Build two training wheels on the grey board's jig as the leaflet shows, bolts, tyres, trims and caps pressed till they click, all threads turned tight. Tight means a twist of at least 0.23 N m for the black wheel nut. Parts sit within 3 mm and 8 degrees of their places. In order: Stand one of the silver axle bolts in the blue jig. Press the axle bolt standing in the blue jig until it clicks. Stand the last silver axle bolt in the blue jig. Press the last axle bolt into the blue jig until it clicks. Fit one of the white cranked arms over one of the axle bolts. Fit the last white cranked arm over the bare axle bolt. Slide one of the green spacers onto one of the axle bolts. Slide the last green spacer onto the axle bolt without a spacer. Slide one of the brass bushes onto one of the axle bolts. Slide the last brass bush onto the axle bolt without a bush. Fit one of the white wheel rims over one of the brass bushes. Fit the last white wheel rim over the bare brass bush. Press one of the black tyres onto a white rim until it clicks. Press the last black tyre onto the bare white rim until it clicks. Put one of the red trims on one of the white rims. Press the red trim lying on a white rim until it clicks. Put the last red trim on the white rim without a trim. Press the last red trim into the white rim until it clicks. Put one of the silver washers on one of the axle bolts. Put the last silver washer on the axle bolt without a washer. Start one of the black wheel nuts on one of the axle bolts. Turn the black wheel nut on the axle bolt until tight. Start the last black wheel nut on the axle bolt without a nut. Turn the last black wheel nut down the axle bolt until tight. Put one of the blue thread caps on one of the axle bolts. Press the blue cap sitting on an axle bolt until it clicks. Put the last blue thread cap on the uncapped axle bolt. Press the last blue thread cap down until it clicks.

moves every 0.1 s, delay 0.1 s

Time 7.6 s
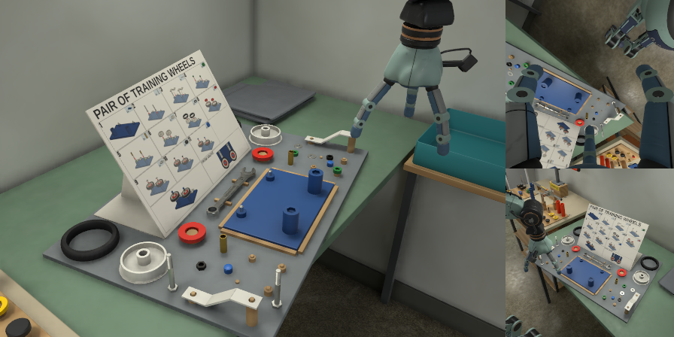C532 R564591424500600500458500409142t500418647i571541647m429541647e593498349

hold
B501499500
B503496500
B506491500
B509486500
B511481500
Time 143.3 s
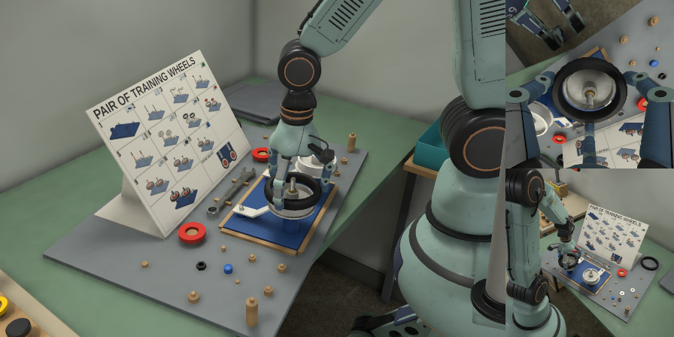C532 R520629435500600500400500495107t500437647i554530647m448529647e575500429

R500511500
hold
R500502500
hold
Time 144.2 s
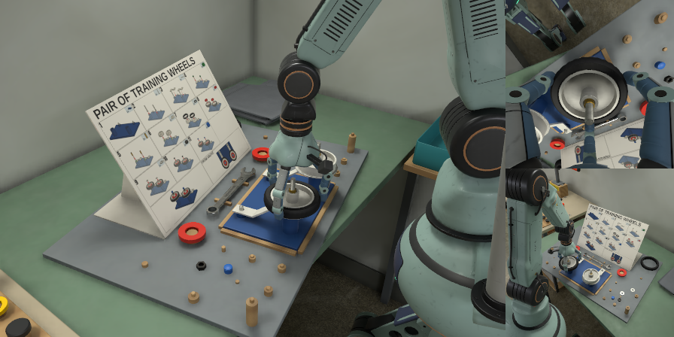C532 R520634435500600500400500495106t500437647i554530646m449529646e570501430

R501518500
hold
hold
R500517500
R500512500
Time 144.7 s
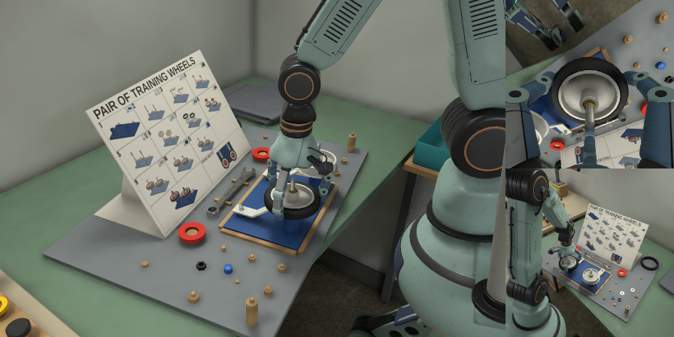C532 R520634435499600500400499495106t500438646i554530646m450529646e570501430

R500506500
R500500500
R501496499
R501495500
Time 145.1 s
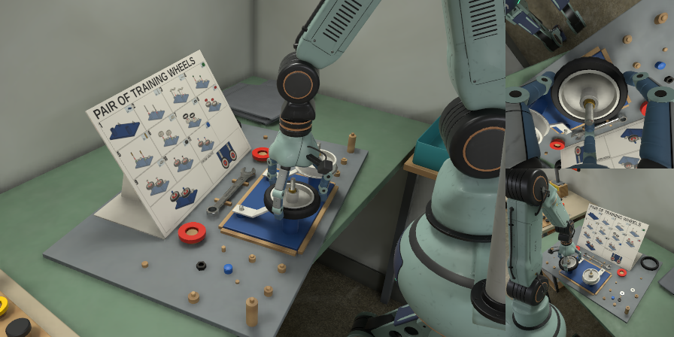C532 R520634435500600500400500495106t500438646i553530646m449529646e570501429

hold
hold
hold
hold
R500502500t500539494i451472486m548473485
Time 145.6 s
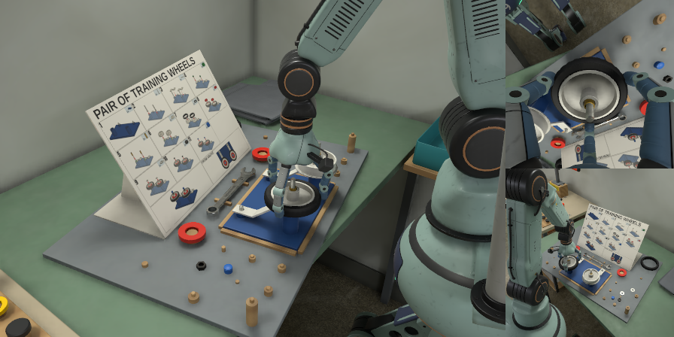C532 R520633435500600500400500495106t500438647i553530646m449529646e572501429

R500504500t500527499i465480495m534481494
Rt500509501i488493501m512493501
Rt500499500i501500500m499500500
Rt500497500i502502500m498501500
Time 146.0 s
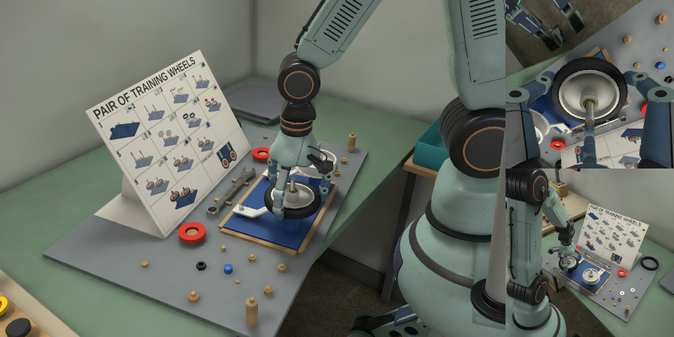C532 R520634435500600500400500495108t500436647i554530647m448529647e571501429

Rt500496500i504502500m496502500
Rt500491499i508505500m491505500
Rt500495500i506504500m492505500
Rt500498500i502502500m496503500
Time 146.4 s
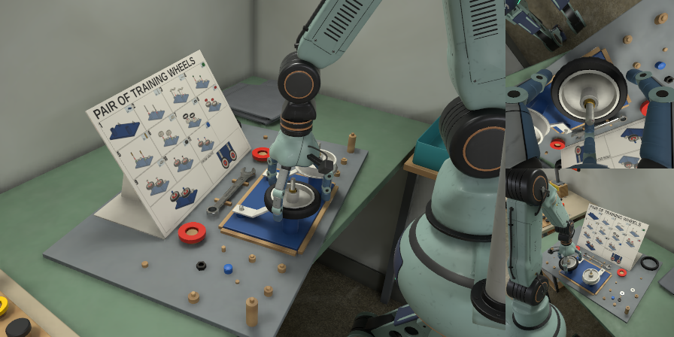C532 R520634435500600500400500495123t500429646i561534647m441533647e571501429

Rt500502501i498500500
Rt500502500
R500499500
R500492500
R500482499t500498500i502501500m498501500
R500469499
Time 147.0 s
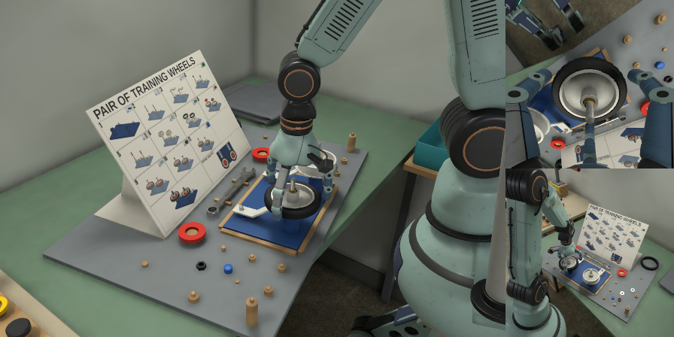C532 R520632435500600500400500495124t500430646i560535647m439535647e572500429

R500460501t500498500m499501500
R500459507500499500500
R499464516500497500500
R498480532500494499500
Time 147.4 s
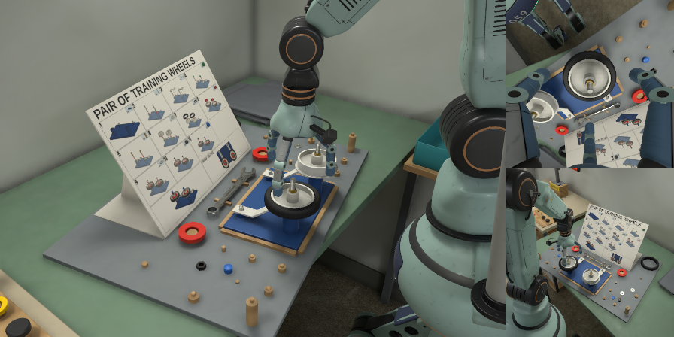C532 R520617436499600500400499494128t500428646i562536647m438536647e585498427

R498497545500491499500
R498507552501489500500
R499511554501488500500
R499513555501489500500
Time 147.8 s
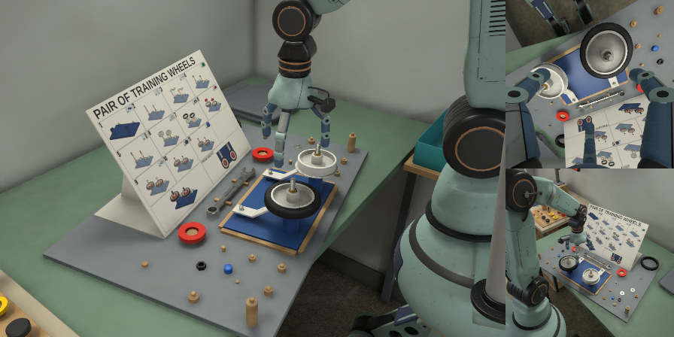C532 R519613453500600499402499482128t500428646i562536647m438536647e584498427

R498513555501489500500
R498513555501489500500
R499513556501488500500
R499513556502488500500
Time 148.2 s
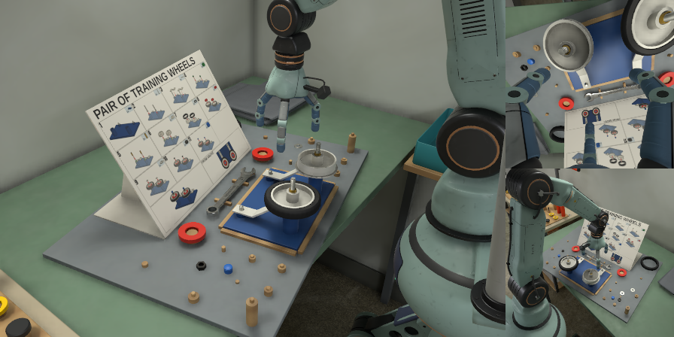C532 R518618476500600499406499466128t500428646i562536647m438536647e572501436

R499512555502489500500
R499512554501489500500
R499513555501489500500
R498514556501489500500
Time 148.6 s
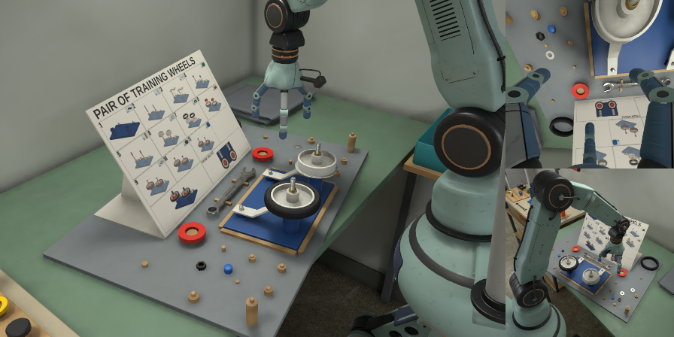C532 R518622500500600499413499450128t500428646i562536647m438536647e564507449

R497513555501488500500
R495513554501488500500
R490514553501488500500
R480514548502488500500
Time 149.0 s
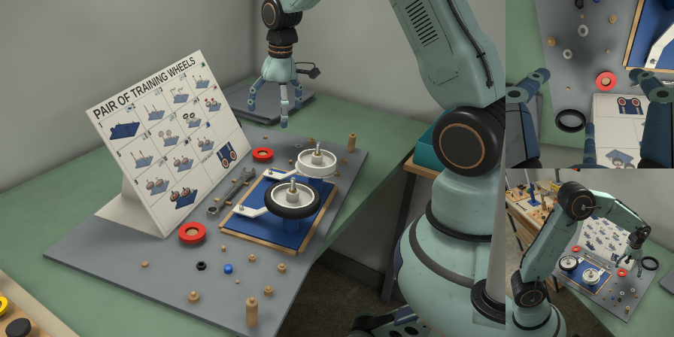C532 R516627524500600499423499436128t500428646i562536647m438536647e558518465

R469515543502487500500
R459514535501487500500
R454514528501488501500
R451514524501489501500
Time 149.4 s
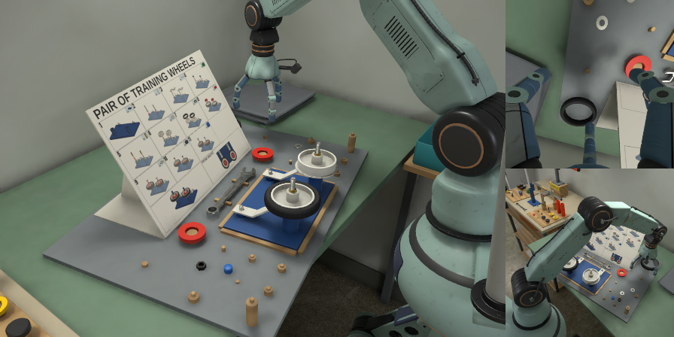C532 R504633542501600499437500423128t500428646i562536647m438536647e549534478

R451513523501489501500
R456512520500490500500
R464512516500492500500
R477513510501495501500
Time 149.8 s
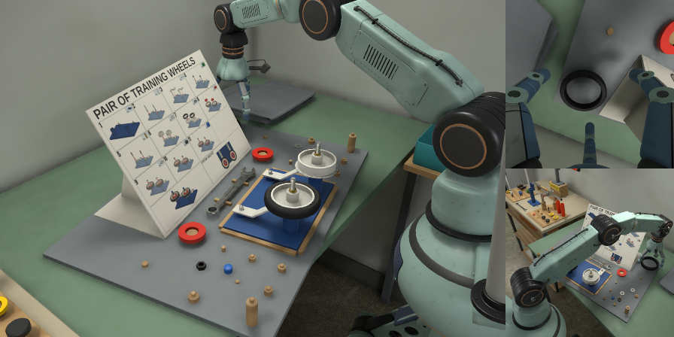C532 R484638552501600499450500413128t500428646i562536647m438536647e539559487

R489513504
R496508501
hold
R499501501
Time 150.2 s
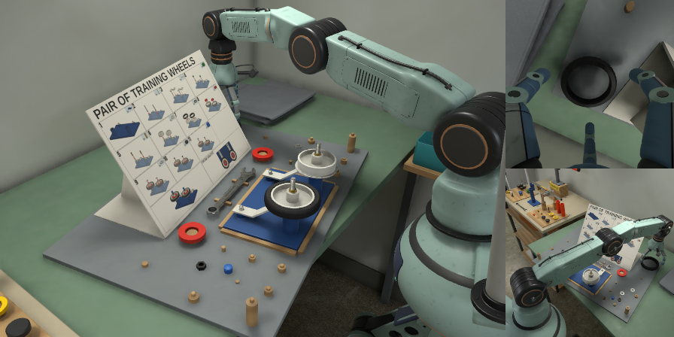C532 R478642555500600500454500411128t500428646i562536647m438536647e536574490

hold
hold
hold
R499505500
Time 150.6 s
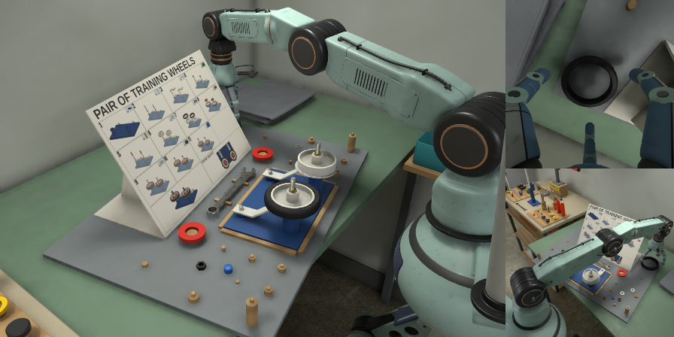C532 R478643555500600500454500411128t500428646i562536647m438536647e536575490

R498510500
R498515501
R497517501
R498517501
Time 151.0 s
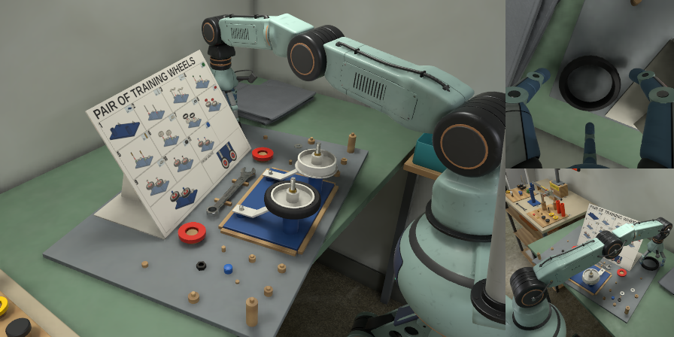C532 R477647555500600500454500411128t500428646i562536647m438536647e535578491

R499514501
R500512500
R500510500
R500505500
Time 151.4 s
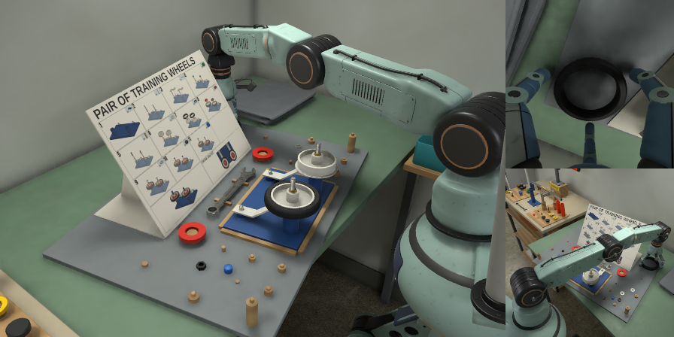C532 R477653555500600500454500411128t500428646i562536647m438536647e535583491

R500502500
hold
Rt500506500i496497500m504497500
hold
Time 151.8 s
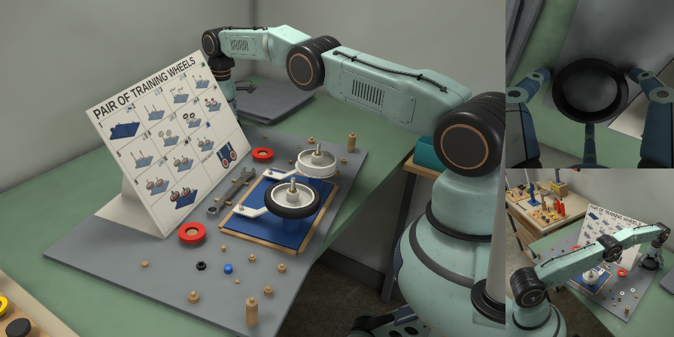C532 R477654555500600500454500411128t500428646i562536647m438536647e535584491

Rt500505500i496497500m504498500
Ri496498500m504498500
Rt500501500i496498500m504498500
Rt500502500i496498500m504497500
Rt500503500i496498500m504497500
Rt500503500i500501500m504497500
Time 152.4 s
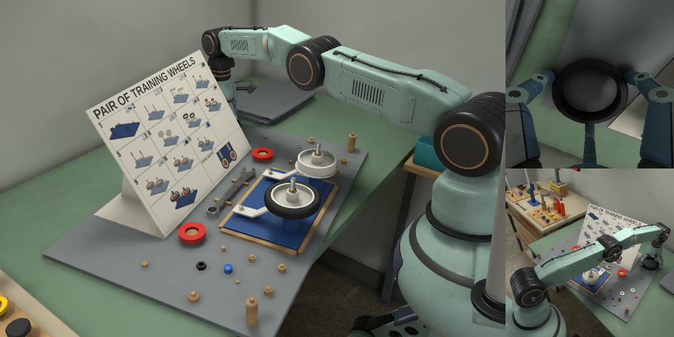C532 R477654555500600500454500411112t500436646i555532646m445531646e535584491

Rt500499500i498499500m502499500
Rt500506501i489494501m510495501
Rt500514501i480488500m519490500
Rt500519500i475486499m524486499
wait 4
R500493500
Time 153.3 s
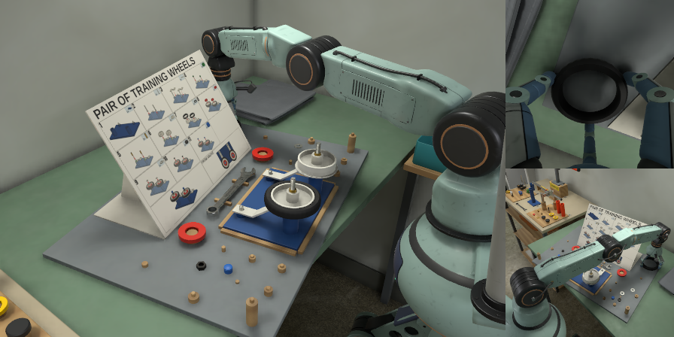C532 R477654555500600500454500411107t500437647i553531647m447530647e535584491

R501486500
R507482497
R517482492
R529481486
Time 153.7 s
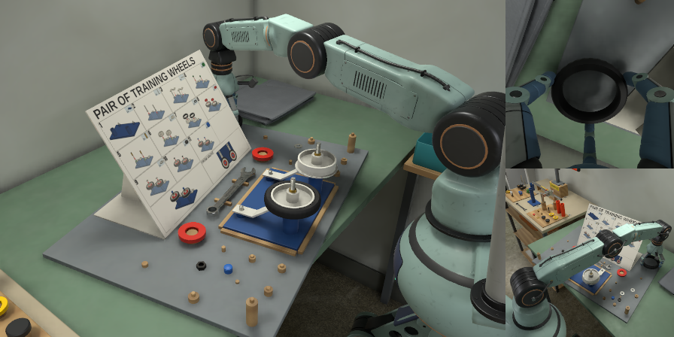C532 R479649554500600500454500411107t500438647i553531647m447530647e536577490

R538483482
R543483479
R545483477
R545482476
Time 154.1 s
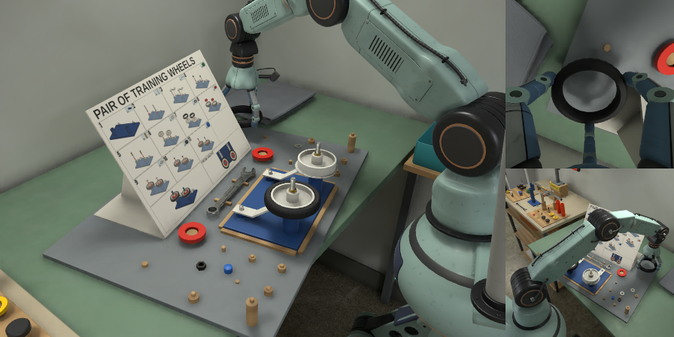C532 R495641547499600501454500411107t500438647i553531647m447530647e543547484

R544482474
R539483469
R533482464
R527482459
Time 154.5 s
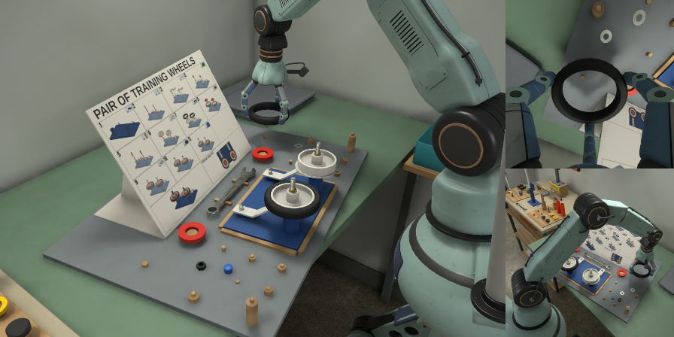C532 R513633535499600501454500411107t500438647i553531647m447530647e553527474

R521482455
R517483453
R516483452
R515483452
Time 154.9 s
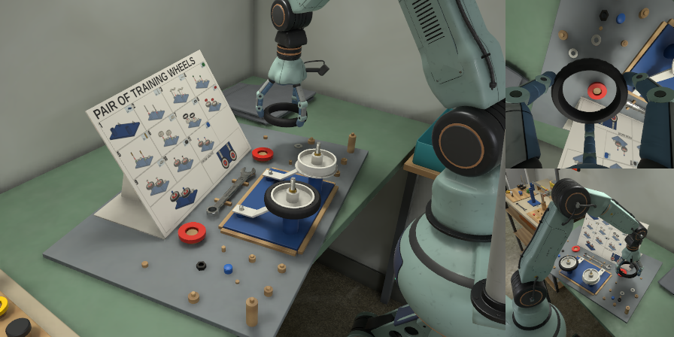C532 R522626516499600501454501411107t500438647i553531647m447530647e561513459

R515482452
R514482452i477486499
R514483452
R515483452
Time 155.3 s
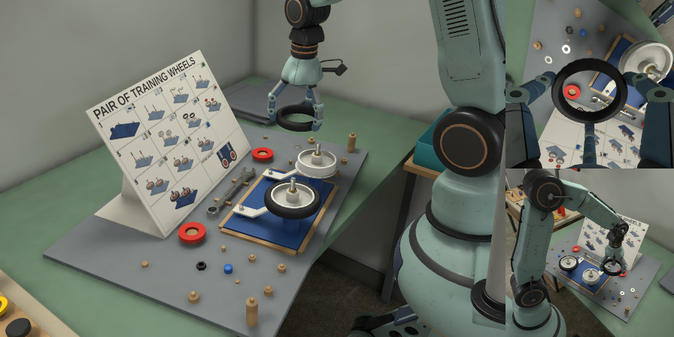C532 R529618495499600501454501411107t500437647i553530647m447530647e571503443

R515483453
R513484457
R511487463
R507497476
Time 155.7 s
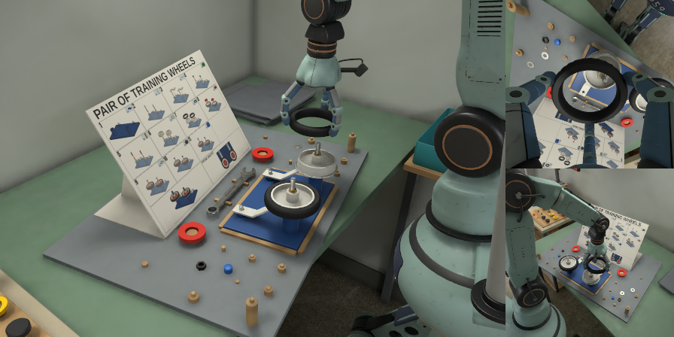C532 R535611476499600501454501411107t500437647i553530647m447530647e584498427

R503507488
R500512496
R500512499
R500507500
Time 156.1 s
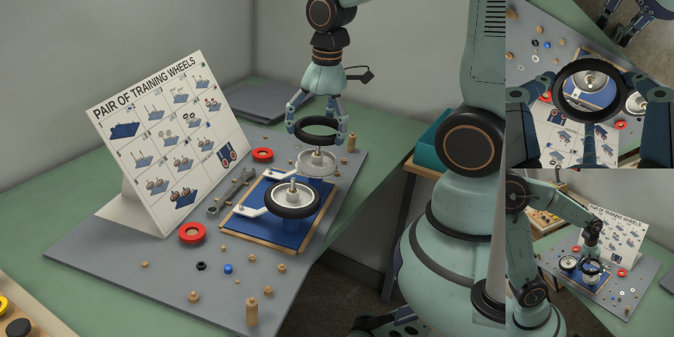C532 R537614471500600500454500411107t500437647i553530647m447530647e587497424

hold
hold
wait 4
R499507500
R499514500
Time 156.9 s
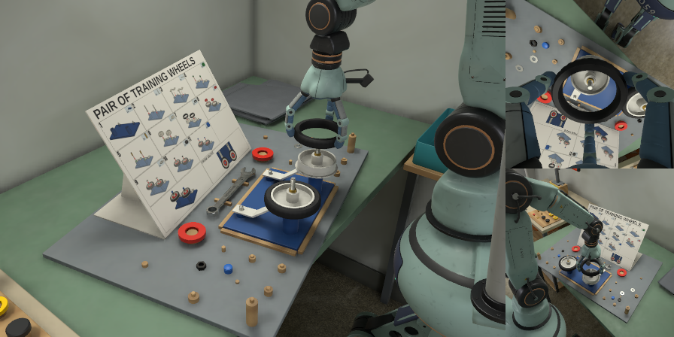C532 R537615471500600500454500411107t500437647i553530647m447530647e586497425

R499522500
R500526499
R500522499
R500516500
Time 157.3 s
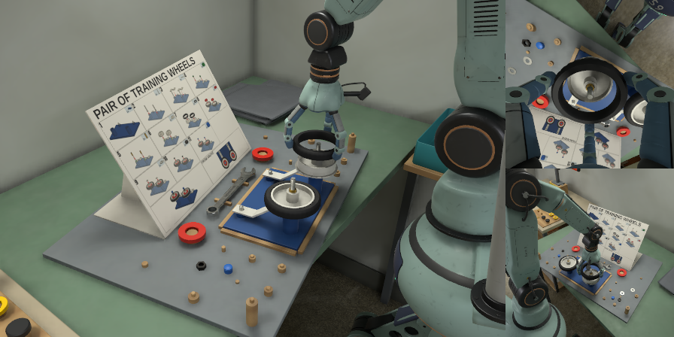C532 R536624471500600500454500411107t500437647i553530647m447530647e580499430

R501513500
R500511500
R500511500
R500511500
